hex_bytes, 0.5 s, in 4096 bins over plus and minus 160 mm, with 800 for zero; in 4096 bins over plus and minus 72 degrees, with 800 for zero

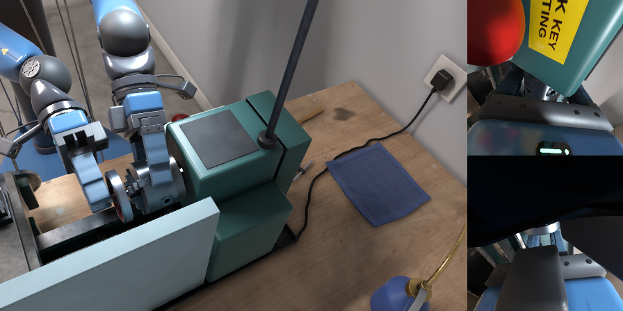R -124 484 287, 52 21 -83, 11 -98 -18, 22. L -51 483 329, 29 56 -77, 29 -82 -49, 81. Camera 682, 11 78 62, 99 -14 0

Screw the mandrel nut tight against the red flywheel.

7EF8028118D6808805F7B7FF8008018008008003C9
